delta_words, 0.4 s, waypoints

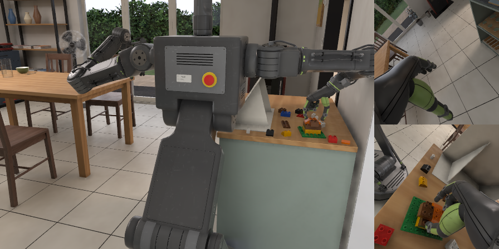R 543 375 1248, -1 100 0, -94 -1 33, 32, tips 16 14 124, 18 78 125, 7 43 72, -10 41 61, -22 39 56. L -252 237 1531, 0 100 0, -32 0 -95, 96, tips 15 12 123, 21 -106 124, 4 -106 125, -13 -107 122, -28 -104 102. Base. Camera 1265, 0 31 95, 100 0 0

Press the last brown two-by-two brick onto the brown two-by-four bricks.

R right 34 away 146 tipaway 7 cw 10 tipright 4 close 1t500500500i497500500m499500503r500500504l500500504 L down 1 away 1 B500500500
